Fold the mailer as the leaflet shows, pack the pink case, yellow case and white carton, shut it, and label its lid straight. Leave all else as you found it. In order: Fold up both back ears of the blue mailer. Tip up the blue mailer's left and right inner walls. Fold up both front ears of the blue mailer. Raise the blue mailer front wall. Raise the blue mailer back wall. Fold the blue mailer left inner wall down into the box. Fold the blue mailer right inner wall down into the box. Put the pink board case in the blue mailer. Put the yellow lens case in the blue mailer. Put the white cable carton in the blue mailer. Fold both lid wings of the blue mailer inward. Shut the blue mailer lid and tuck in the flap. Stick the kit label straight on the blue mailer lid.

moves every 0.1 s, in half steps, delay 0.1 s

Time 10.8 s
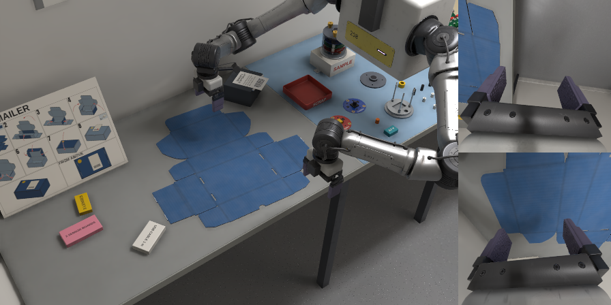C544 R477793615500600500557500418094e502777686 L559793521500600500557500418094e638756502

hold
R500498500 L500498500
R500490500e500490500 L500490500e500490500
R500478500e500478500 L500480500e500478500
R500468500e500466500 L500468500e500466500
R500460500e500460500 L500460500e500460500
R500452500e499454498 L500450500e500456500
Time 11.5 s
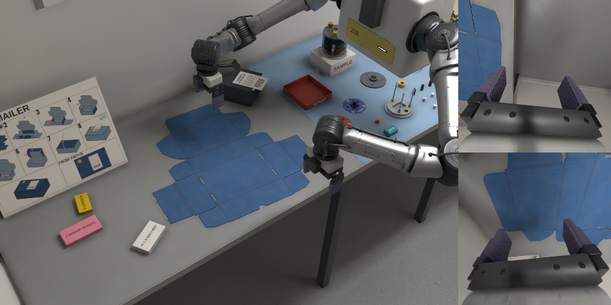C544 R477788615500600500557500418094e502771686 L559788521500600500557500418094e638749502

R500444500e497450497 L500444500e499450498
R500448500e497454499 L500450500e499454498
R500456500e499458498 L500456500e500458500
R500458500e500458500 L500458500e500458500
R500460500e500458500 L500458500e500458500
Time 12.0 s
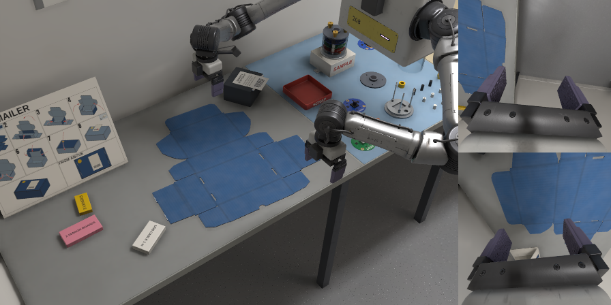C544 R477775615500600500557500418094e502759686 L559775521500600500557500418094e638738502

R498462501e501460502 L500460500e500460500
R500460500e500460500 L500458500e500460500
R500462500e500460500 L500462500e500460500
R500458500e500460500 L500460500e500460500
R500460500e500460500 L500460500e500460500
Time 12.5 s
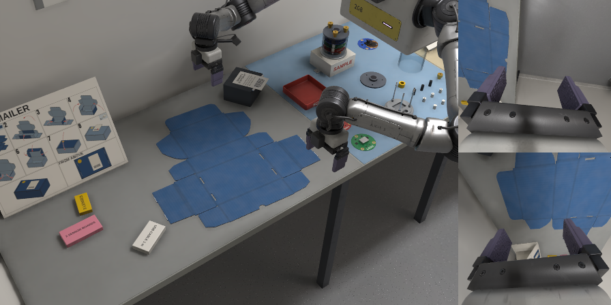C544 R477765615500600500557500418094e502749686 L559764521500600500557500418094e638727502

R500460500e500460500 L500460500e500460500
R500462500e500460500 L500462500e500460500
R500462500e502460499 L500462500e500460500
R500456500e500458500 L500456500e500458500
R500458500e500458500 L500458500e500458500
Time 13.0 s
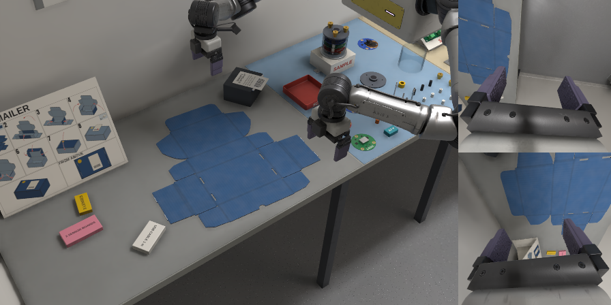C544 R477754615500600500557500418094e502738686 L559754521500600500557500418094e638717502

R500460500e500458500 L500460500e500460500
R500460500e500458500 L500460500e500458500
R500458500e500458500 L500458500e500458500
R500458500e500458500 L500458500e500458500
R500460500e500458500 L500458500e500458500
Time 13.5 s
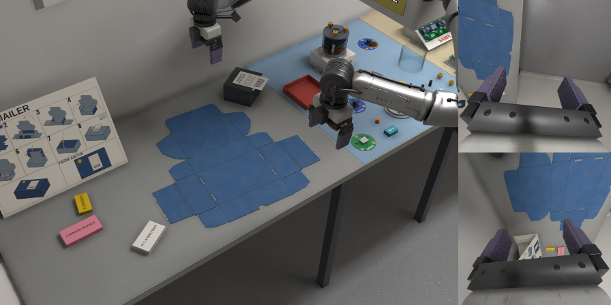C544 R477743615500600500557500418094e502728686 L559743521500600500557500418094e638706502

R500462500e501460502 L500462500e500460500
R500468500e503462501 L500468500e501462502
R500476500e503470503 L500478500e501470502
R500488500e503484501 L500488500e501482502
hold
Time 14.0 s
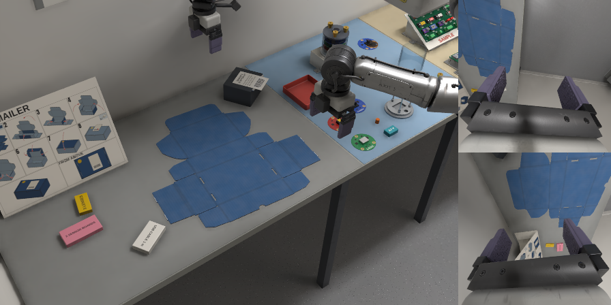C544 R477735615500600500557500418094e502719686 L559735521500600500557500418094e638698502

hold
hold
B501500502
B504500507
B509500514
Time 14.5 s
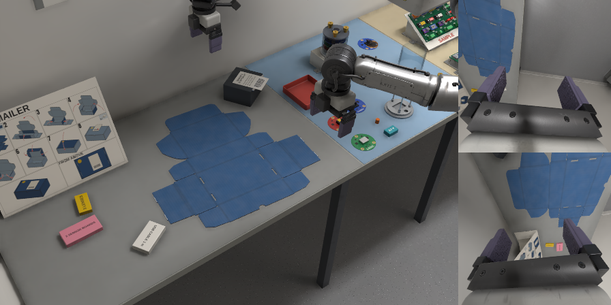C544 R476735614500600500558500419094e502719685 L560735521500600500558500418094e639698502

B514500522
B519499530
B523499538
B528499544
B533497550
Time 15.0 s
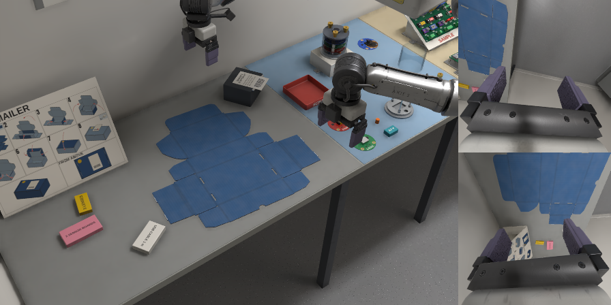C544 R473735591500600500567500426094e490719665 L566735508500600500567500426094e646698499

B538495556
B542493562
B546490568
B550487573
B554484577
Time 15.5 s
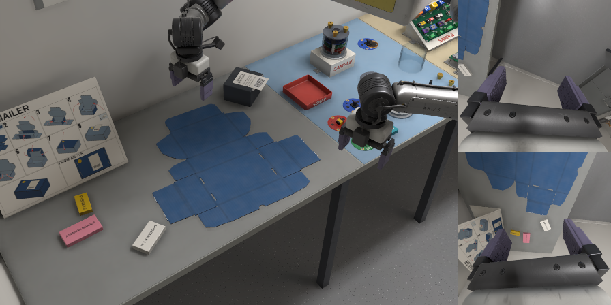C544 R468735548500600500582500443094e468719623 L578735488500600500582500443094e659698497

B556480580
B558475583
B559470586
B559466587
B557462588
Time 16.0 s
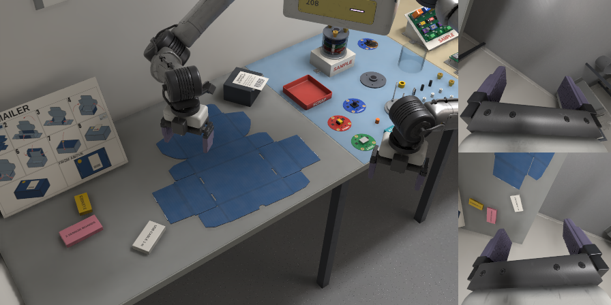C544 R470735499500600500594500467094e451719578 L591735471500600500594500466094e666698501

B555458589
B552454589
B548452588
B544451586
B539450584
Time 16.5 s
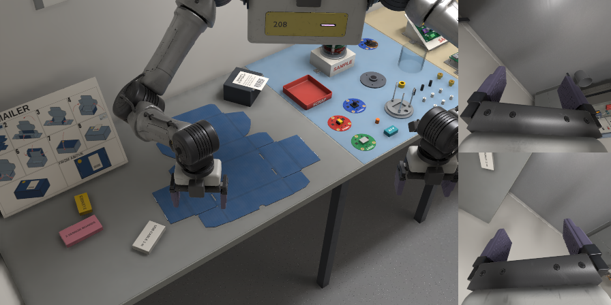C544 R482735449500600500600500501094e438719510 L606735463500600500600500501094e666698518

B534450581
B529452578
B524455574
B519457569
B515460564
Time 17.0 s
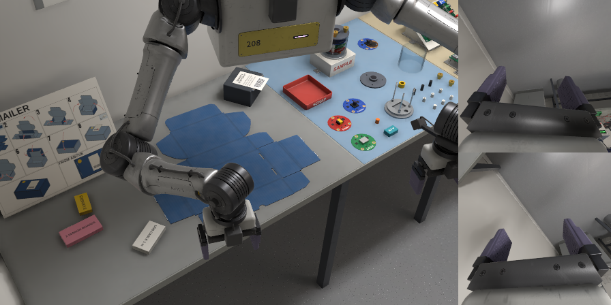C544 R498735422500600500596500528094e439719469 L614734470500600500596500528094e657697539

B512464558
B510468553
B507473546
B504477539
B503481532
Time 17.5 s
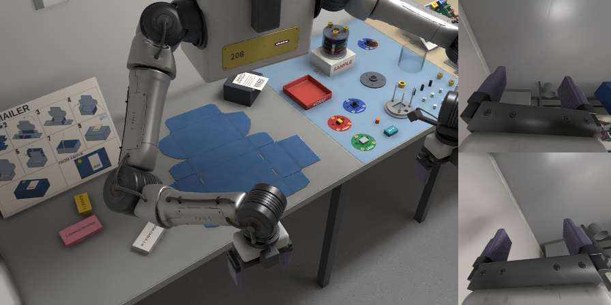C544 R512735411500600500589500545094e445719447 L617735480500600500589500545094e647698555

B502486525
B501490518
B501495509
hold
hold
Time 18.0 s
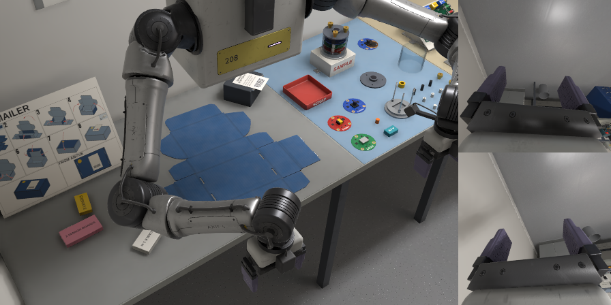C544 R517735409500600500587500550094e448719442 L617735483500600500587500550094e643698560

hold
hold
hold
hold
hold
R491514521500486500460e471494498 L487516516500516500460
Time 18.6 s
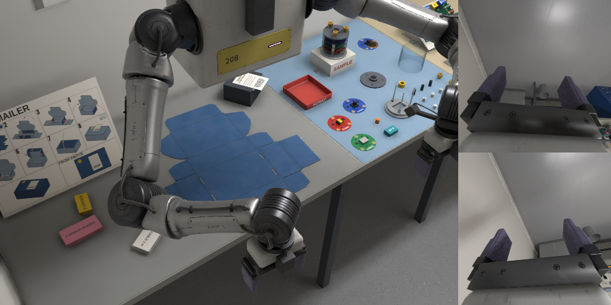C544 R517735410500600500587500550094e448719442 L617735483500600500587500550094e643698560

R479530545500468500460e441484498 L471536535500536500460
R462550573500450500460e415480502 L451558560500556500460
R454562589500440500500e412492516 L442568570500568500500
R450572602502432499460 L439576578500576500500
R448574609502428499460 L436578582500578500460
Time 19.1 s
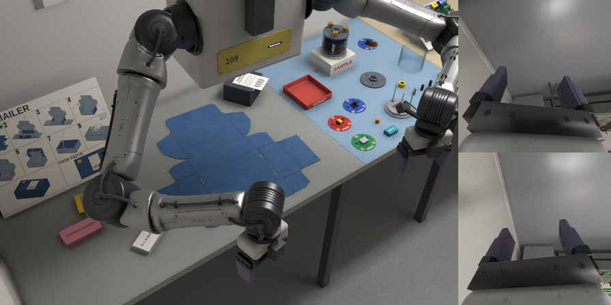C544 R509746425500600499563501578072e429717444 L607747495500600500600500510082e643702570

R448574609501426502460 L436578582500578500460
R448572607501426502460 L436578582503578501460
R448572607502426499460 L436578582503578501460
R448572607502426499460 L434576584500578500460
R448570607500426500500 L434572589500578500460
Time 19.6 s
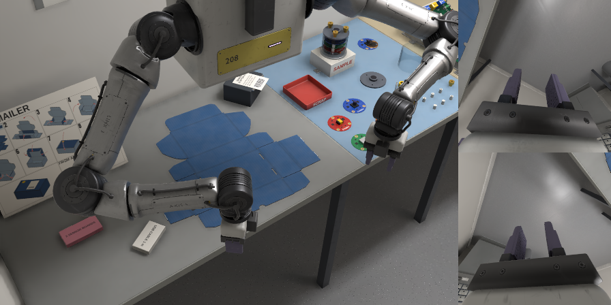C544 R495765452500600500502500600027e412720454 L590767516500600500582500443037e641709580

R448568607500426500500 L436570592500578500500
R447564609500428500500 L437566596500578500500e486524525
R446562612500428500500 L435564601500578500500e485524523
R446560612500428500500 L434560606500578500500e483528522
R446558612501426502500 L434558610501578502500
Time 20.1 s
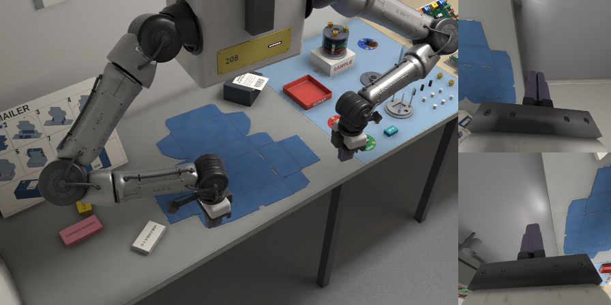C544 R481782481500600500440501580000e402722463 L573785541501600500526500403000e637715586

R444556615501426502500 L434556615501578502500
R445552616500428500500 L435554618502578499500
R444552615500428500500 L433554619500578500500
R444550615500426500500 L432554617500578500500e464548506
R445550616500426500500 L435554618500578500500e456552509
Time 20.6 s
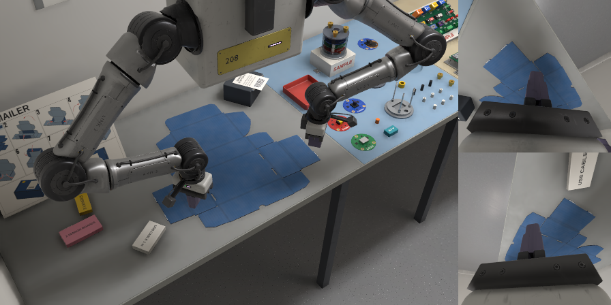C544 R467796510500600499404500527000e398727473 L556799571500600500457500410000e629726591

R444550615500428500500 L435554614500576500500e447554530
R445552616501428502500 L437556611500566500500e441552551
R446552614503432501500 L440556603500554500500e439546557
R451552603502446499500e520540539 L449558587500532500500e441538551
R455552593500462500500e520538544 L455558572500516500500e446534537
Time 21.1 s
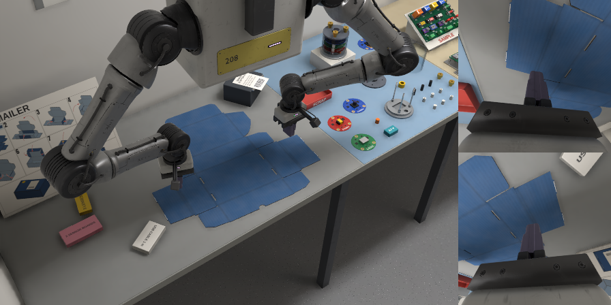C544 R452809540500600500407500464000e401737483 L540814599500600500414500448000e614739602

R460554583500478500500e517536549 L465552557
R464552572500490500500 L472540543
R473546556 L484522524
R480536542
R490520523
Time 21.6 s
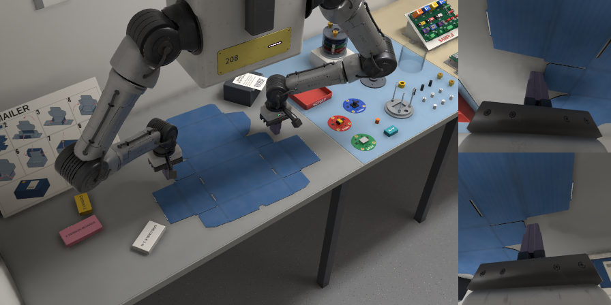C544 R443822558500600500413500451000e404744495 L532824611500600500412500452000e606744606

hold
hold
hold
R500500500
hold
L500502500
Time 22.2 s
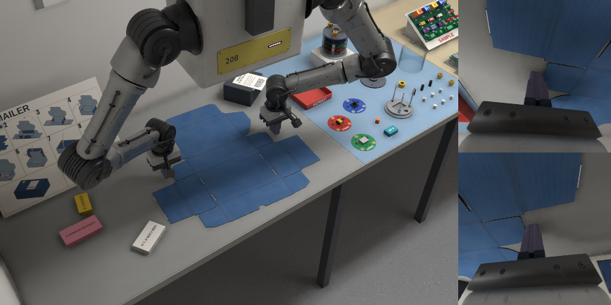C544 R442824560500600500413500451000e404745496 L532824610500600500413500451000e606744606

R500504500 L502506499
R502510499501502502500 L501510497
R502512499 L503512497
R502512499 L503512497
R502510499 L504510499
